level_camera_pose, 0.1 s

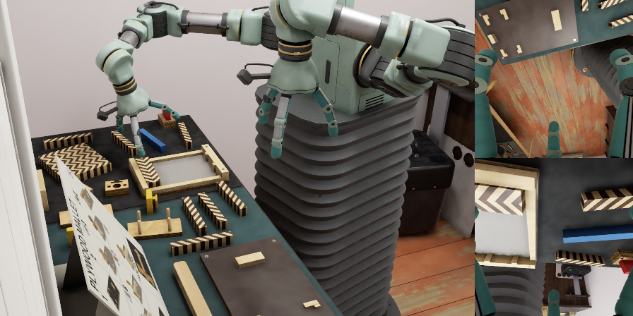R -250 731 1496, 27 95 14, 0 -14 99, 142, tips 0 -97 137, 84 49 136, -84 49 137. L 104 489 1015, 0 100 0, -61 0 80, 142, tips 0 82 147, 71 -41 147, -71 -41 147. Base. Camera 812, 0 47 88, 100 0 0
R438683624527595514500486599142t500500500i500500500m500500500 L526622504500600500439500580142t500500500i500500500m500500500 B500500500

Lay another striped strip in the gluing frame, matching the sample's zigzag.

R428683640526595516494486599142
